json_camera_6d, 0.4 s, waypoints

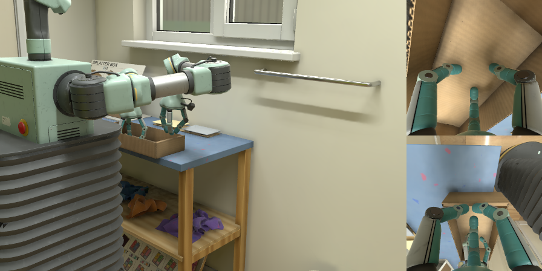R -120 -18 1571, -10 94 32, -94 2 -34, 16, tips 0 -20 144, 10 -2 145, -15 8 146. L -294 11 1736, -2 96 27, -32 -26 91, 57, tips 0 39 146, 30 -17 145, -30 -18 145. Base. Camera 483, 2 -97 -26
{"right": {"position": [-0.120, -0.018, 1.571], "rotation": [0.324, 0.333, -0.885, -0.941, 0.018, -0.338], "gripper": 0.016, "thumb": [0.000, -0.020, 0.144], "index": [0.010, -0.002, 0.145], "middle": [-0.015, 0.008, 0.146]}, "left": {"position": [-0.294, 0.011, 1.736], "rotation": [-0.946, 0.070, -0.315, -0.323, -0.260, 0.910], "gripper": 0.057, "thumb": [0.000, 0.039, 0.146], "index": [0.030, -0.017, 0.145], "middle": [-0.030, -0.018, 0.145]}, "base": [0.000, 0.000, 0.000]}

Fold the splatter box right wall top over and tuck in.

{"right": {"position": [-0.130, -0.006, 1.591], "rotation": [0.329, 0.255, -0.909, -0.944, 0.061, -0.324], "gripper": 0.047, "thumb": [0.000, -0.032, 0.146], "index": [0.028, 0.015, 0.146], "middle": [-0.027, 0.015, 0.146]}, "left": {"position": [-0.296, 0.021, 1.737], "rotation": [-0.947, 0.059, -0.315, -0.319, -0.252, 0.914], "gripper": 0.063, "thumb": [0.000, 0.040, 0.146], "index": [0.034, -0.020, 0.147], "middle": [-0.034, -0.020, 0.146]}, "base": [0.000, 0.000, 0.000]}
